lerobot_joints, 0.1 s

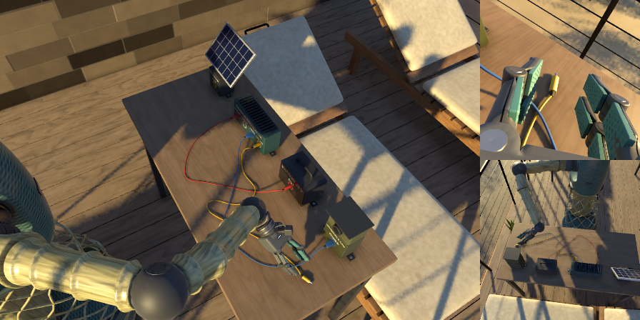R joints 118 48 32 97 53 79 127, 814 -589 74, 28 -77 -58, -94 -34 0, 52. Torso joints 646. Base. Camera 411 -889 1277, 31 50 -81, 86 -51 1
{"j1.pos": 117.8, "j2.pos": 48.4, "j3.pos": 32.3, "j4.pos": 96.9, "j5.pos": 53.4, "j6.pos": 78.9, "j7.pos": 126.9, "grip.pos": 47, "t1.pos": 646.0, "forward.pos": 0.0, "left.pos": 0.0, "turn_left.pos": 0.0}

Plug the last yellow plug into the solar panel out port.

{"j1.pos": 116.8, "j2.pos": 47.4, "j3.pos": 31.3, "j4.pos": 96.2, "j5.pos": 50.6, "j6.pos": 79.9, "j7.pos": 128.9, "grip.pos": 25, "t1.pos": 645.9, "forward.pos": 0.1, "left.pos": 0.0, "turn_left.pos": 0.0}
